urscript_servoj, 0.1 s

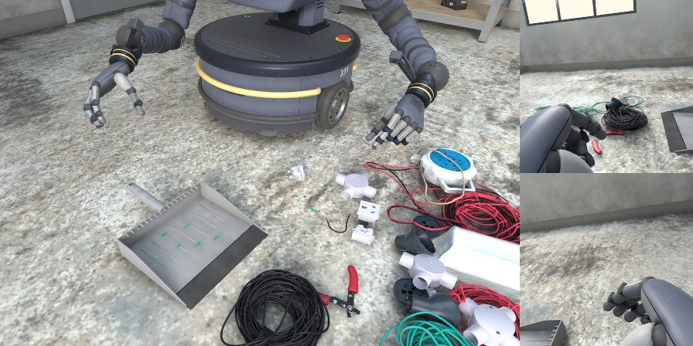R joints 19 14 -31 100 17 -48 62, 590 -11 212, 22 70 -68, 97 -21 10, 78, tips 15 0 124, 21 92 126, 4 94 125, -12 94 122, -28 95 107. L joints -50 12 50 112 -72 42 142, 262 473 176, 56 -38 -74, -81 -46 -37, 54, tips 15 1 125, 15 -93 126, 6 -43 74, -10 -40 66, -21 -39 60. Torso joints 40. Camera 973 707 628, -62 -49 -62, -63 78 1
servoj([0.3349, 0.2493, -0.5372, 1.7472, 0.3038, -0.8352, 1.0867]) # right
rq_move(49) # right
set_thumb([0.015, 0.000, 0.124]) # right
set_index([0.021, 0.092, 0.126]) # right
set_middle([0.004, 0.094, 0.125]) # right
set_ring([-0.012, 0.094, 0.122]) # right
set_little([-0.028, 0.095, 0.107]) # right
servoj([-0.8642, 0.2131, 0.8804, 1.9526, -1.2637, 0.7307, 2.4816]) # left
rq_move(113) # left
set_thumb([0.015, 0.001, 0.125]) # left
set_index([0.015, -0.093, 0.126]) # left
set_middle([0.006, -0.043, 0.074]) # left
set_ring([-0.010, -0.040, 0.066]) # left
set_little([-0.021, -0.039, 0.060]) # left
set_torso([0.040])

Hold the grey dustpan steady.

servoj([0.3577, 0.2626, -0.5850, 1.6433, 0.3244, -0.7040, 1.0089]) # right
rq_move(104) # right
set_thumb([0.015, 0.012, 0.124]) # right
set_index([0.021, 0.081, 0.126]) # right
set_middle([0.004, 0.082, 0.125]) # right
set_ring([-0.012, 0.082, 0.122]) # right
set_little([-0.027, 0.086, 0.110]) # right
servoj([-0.8397, 0.4148, 0.7585, 1.9629, -1.4927, 0.6657, 2.7180]) # left
rq_move(147) # left
set_thumb([0.015, -0.009, 0.117]) # left
set_index([0.016, -0.081, 0.112]) # left
